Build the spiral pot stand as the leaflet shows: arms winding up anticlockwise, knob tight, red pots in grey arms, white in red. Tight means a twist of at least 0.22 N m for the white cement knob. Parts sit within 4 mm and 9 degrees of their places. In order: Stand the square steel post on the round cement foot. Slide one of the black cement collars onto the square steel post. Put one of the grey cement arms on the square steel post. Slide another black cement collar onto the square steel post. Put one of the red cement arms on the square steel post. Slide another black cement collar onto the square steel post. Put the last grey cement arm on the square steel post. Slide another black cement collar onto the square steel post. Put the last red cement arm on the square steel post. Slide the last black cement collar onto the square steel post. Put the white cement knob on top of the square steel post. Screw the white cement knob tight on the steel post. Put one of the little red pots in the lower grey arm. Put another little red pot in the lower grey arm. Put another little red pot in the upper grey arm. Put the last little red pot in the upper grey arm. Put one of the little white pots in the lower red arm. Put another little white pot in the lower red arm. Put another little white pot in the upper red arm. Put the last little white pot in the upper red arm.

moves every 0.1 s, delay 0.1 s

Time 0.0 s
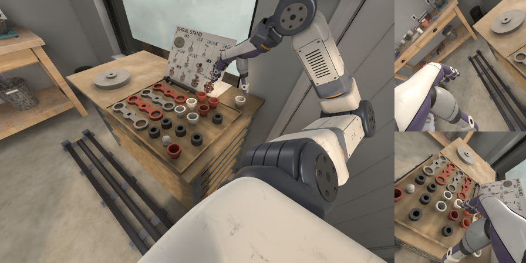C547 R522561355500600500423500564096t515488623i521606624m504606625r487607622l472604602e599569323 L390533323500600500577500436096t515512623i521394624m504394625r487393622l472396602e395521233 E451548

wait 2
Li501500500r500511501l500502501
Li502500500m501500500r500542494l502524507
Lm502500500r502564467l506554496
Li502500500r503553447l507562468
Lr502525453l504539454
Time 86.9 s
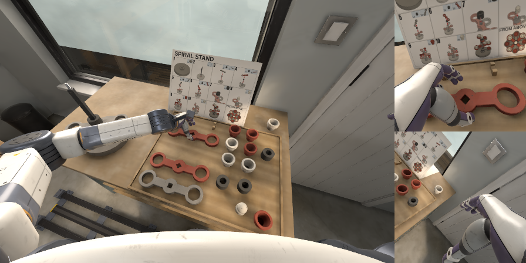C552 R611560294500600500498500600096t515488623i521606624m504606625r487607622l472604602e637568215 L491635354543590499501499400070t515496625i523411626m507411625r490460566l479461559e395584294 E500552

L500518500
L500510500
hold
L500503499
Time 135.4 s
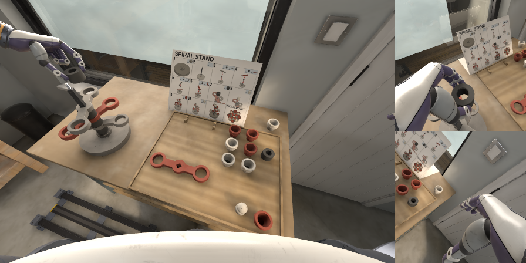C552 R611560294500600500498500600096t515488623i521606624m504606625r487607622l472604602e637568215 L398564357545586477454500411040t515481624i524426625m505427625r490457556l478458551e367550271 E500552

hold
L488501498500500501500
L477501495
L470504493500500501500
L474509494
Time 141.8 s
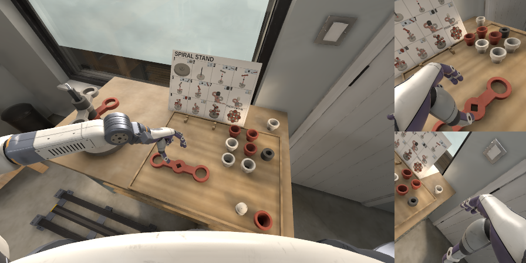C552 R611560294500600500498500600096t515488623i521606624m504606625r487607622l472604602e637568215 L478626317535590475442499418070t515496625i524411625m507410625r490460566l479461559e372572275 E500552

L502510490
hold
hold
hold
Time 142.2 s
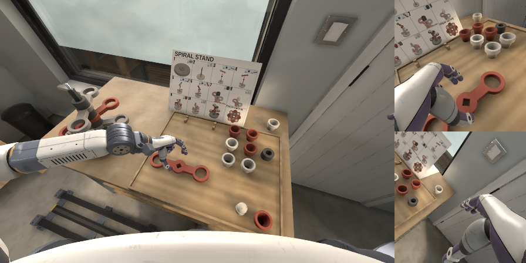C552 R611560294500600500498500600096t515488623i521606624m504606625r487607622l472604602e637568215 L478629315535590475442499418070t515496625i524411625m507410625r490460566l479461559e372573274 E500552

L500510500
L500519500
L500526499
L500526500
L500523500
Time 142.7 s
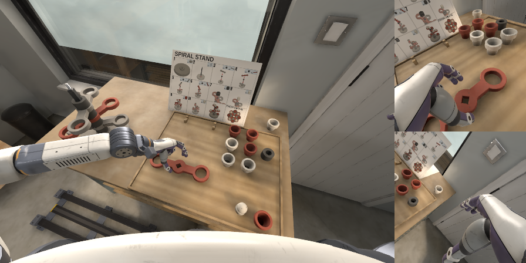C552 R611560294500600500498500600096t515488623i521606624m504606625r487607622l472604602e637568215 L478634315535590474442499418070t515496625i524411625m507410625r490460566l479461559e373576274 E500552

L500518500
L500510500
hold
L499503500
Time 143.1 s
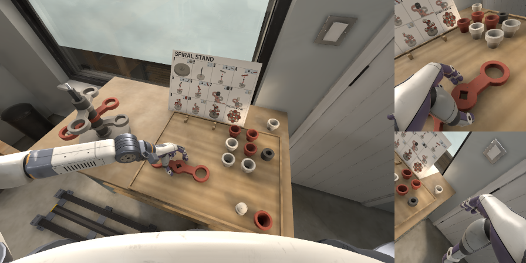C552 R611560294500600500498500600096t515488623i521606624m504606625r487607622l472604602e637568215 L479641315535590475442500418070t515496625i524411625m507411625r490460566l479461559e374579273 E500552

hold
Lm499499501
Lt500496500i500505500m499505501
hold
Li500505500m499505500
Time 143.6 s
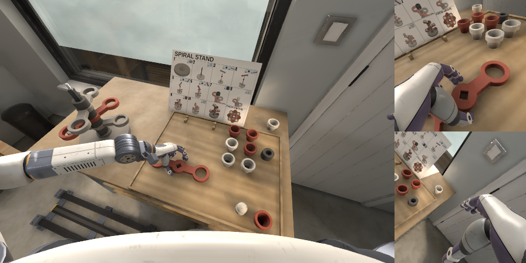C552 R611560294500600500498500600096t515488623i521606624m504606625r487607622l472604602e637568215 L479641315535590476442500418065t515493625i524415625m507412625r490460566l479461559e374579273 E500552

Lt500496500i500505500m499505500
Lt500496500i500505500m499505500
Li500505500m499500500
L499502498499500501500t500496500i500505500
